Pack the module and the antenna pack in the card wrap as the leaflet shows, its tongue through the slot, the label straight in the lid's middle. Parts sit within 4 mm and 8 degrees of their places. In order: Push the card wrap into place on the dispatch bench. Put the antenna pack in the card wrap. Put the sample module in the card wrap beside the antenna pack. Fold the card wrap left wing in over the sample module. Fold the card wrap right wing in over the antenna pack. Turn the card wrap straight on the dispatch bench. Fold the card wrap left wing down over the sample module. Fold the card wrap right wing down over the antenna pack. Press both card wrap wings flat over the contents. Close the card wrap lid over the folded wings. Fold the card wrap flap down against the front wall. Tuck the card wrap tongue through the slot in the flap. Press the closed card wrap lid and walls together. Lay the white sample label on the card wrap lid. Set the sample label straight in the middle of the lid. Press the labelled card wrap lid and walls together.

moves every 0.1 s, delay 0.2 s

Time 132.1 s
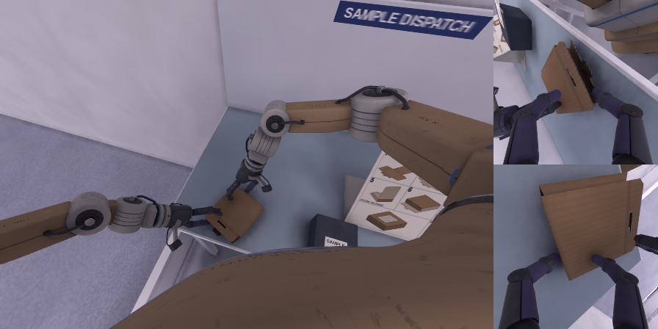C557 R494651318469593479423463447050t500466646i500533647e564567323 L473649296570569518434573482048t500533646i500469647e386574253 E482557

L504500505t500476492i500530487
Ri500500501 L505500505501500499500t500499501i500490503
Ri500500501 L505499503
Ri500500501 L503498500500500501500t500508504
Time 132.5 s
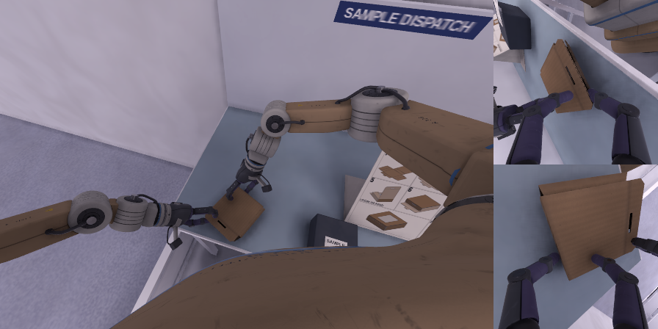C557 R494651318469593479423463447050t500466646i500533647e564567323 L473649298570569518433572482012t500522643i500493639e386574253 E482557

Ri500501500 L499501496499500505500t500508503i500492502
Ri500499500 L496502492499500508500t500507503
Ri500499500 L494501489498500509500t500506502
L494499489498500508500t500502500
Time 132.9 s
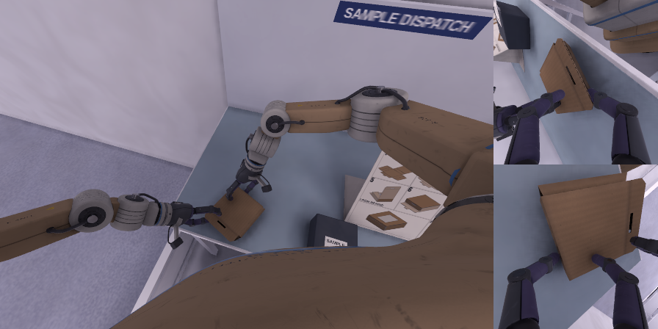C557 R494652318469593479423463447051t500466646i500534647e564567323 L473649297568571518432570481034t500525646i500474646e386574254 E482557

L496498493t500498499
Ri500497500 Lt500497499
L500499498t500497499
hold
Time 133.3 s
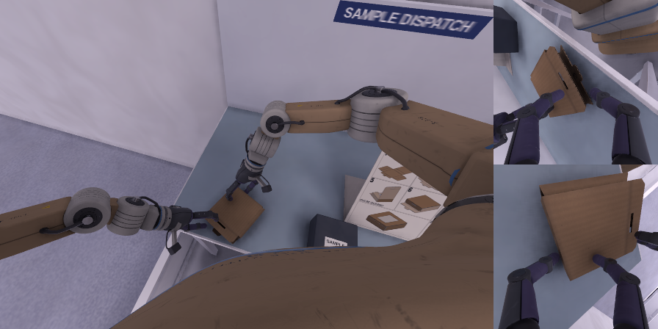C557 R493652318469593479423463447052t500466646i500535646e564567323 L470650293561578516425563480039t500530647i500474646e385572254 E482557

Ri500497501
Ri500496501
L500499498504501501500
L501499496511501502500
L501499494516502503500e493505487
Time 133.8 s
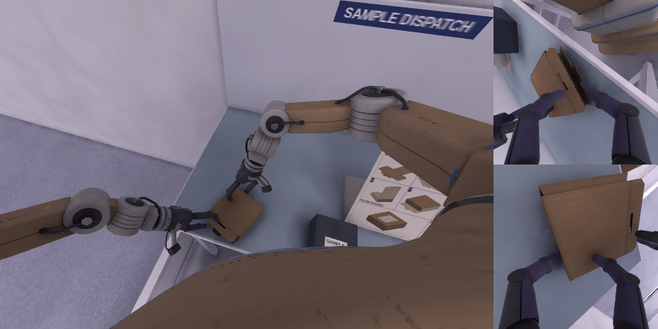C557 R493652318469593479423463447051t500466646i500534647e564567323 L470650293561578517425563480036t500527646i500474646e385572254 E482557

L501499493517502503500
Ri500496500 L501500493517502503500
Ri500495500 L501500493517502503500
L500500494517501503500
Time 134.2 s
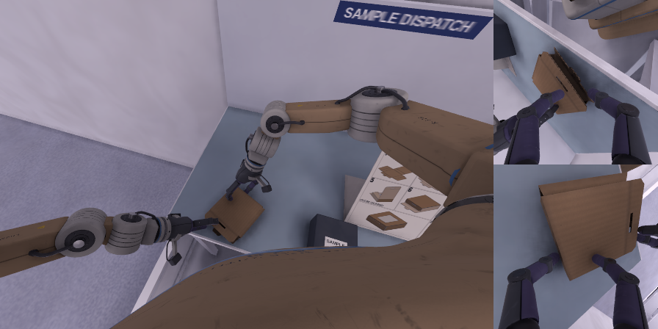C557 R493652318469593479424463447051t500466646i500534647e564567323 L470650291558575531422562496036t500527646i500474646e383574249 E482557

L500501494518501503500
L502503496514500506500
L504507500506496509500
L506507502501496511500
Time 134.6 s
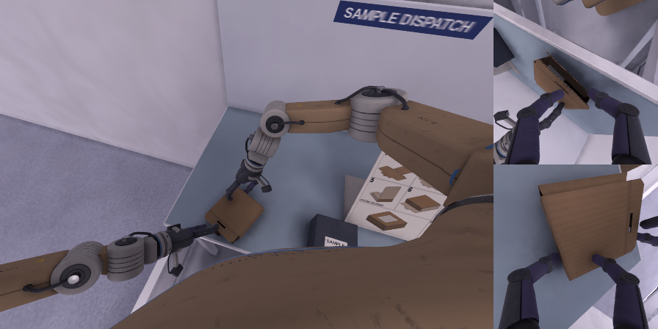C557 R493652318469593479424463447051t500466646i500534647e564567323 L470651290555569547419557512036t500527646i500474646e382579240 E482557

L506505501502499511500
Ri500495500 L504505500503502510500
L503506499503503510500i500499501e510503511
Re496497501 L505506500502502510500e512503512
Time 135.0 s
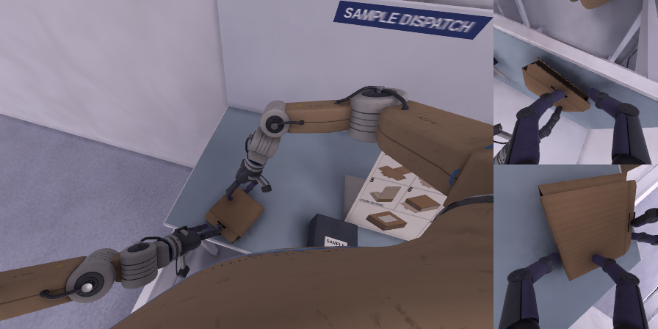C557 R493652318469593479423463447051t500466646i500534646e564567323 L471653291543574552411544512036t500527646i500474646e386584241 E482557

L506504503501500509500
L506503504500498506500
L504502503i500497502
L503502502500499502500
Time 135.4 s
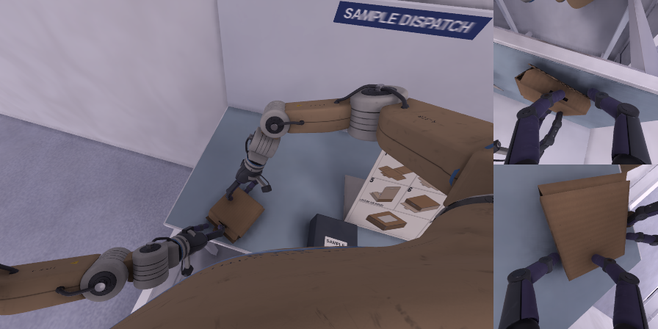C557 R493652318469593479423463447050t500466646i500533646e564566324 L473655291535577553407533515035t500527646i500475646e390585245 E482557

Ri500495501 Li500496502
L502501501
Lt500501501i500495502
Lt500502501
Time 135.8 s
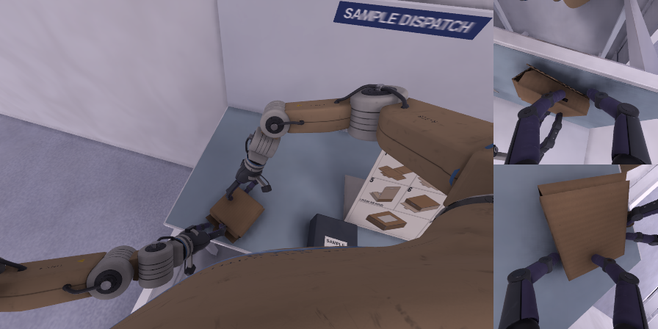C557 R493652318469593479423463447050t500466646i500533647e564566324 L473656292533578553406530514034t500526645i500476646e392586246 E482557

L503501502501503499500i500494502
L504501503503510498500
L505500504505516497500i500493502
Ri500496500 L505498504505519495500t500503501i500491502
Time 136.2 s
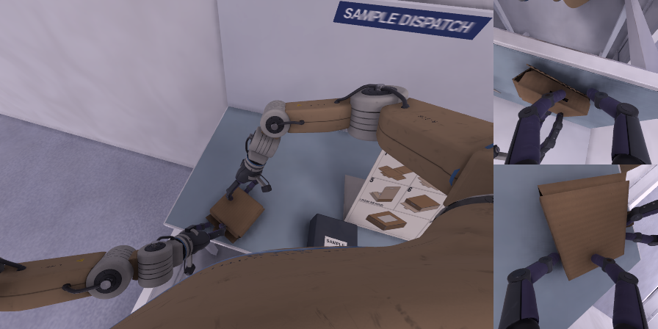C557 R493652318469593479424463447050t500466646i500533647e564566324 L473655292535577553406531517033t500526646i500477646e392586246 E482557

L504497504504516493500i500490502
L502496503501511490500i500490502
Rt500501500 L501495503498507488500i500490502
Ri500498500 L500496503497505488500i500493501
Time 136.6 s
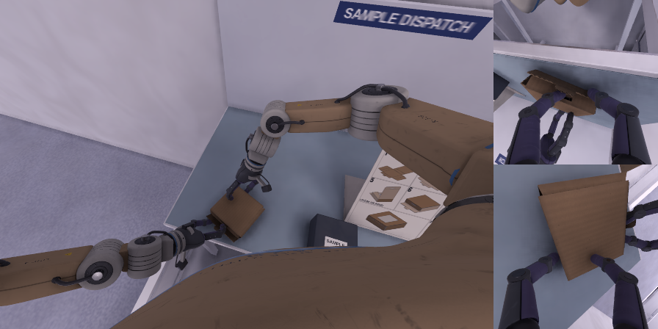C557 R493652318469593479424463447049t500466646i500532646e564566324 L475655293551571548415535539036t500528646i500475647e388582247 E482557

L500495503497505487500
L499496502497506485500i500496500
Ri500499501 L498496502498507484500i500503499
Rt500502500 L497496502498508483500t500499500i500506499
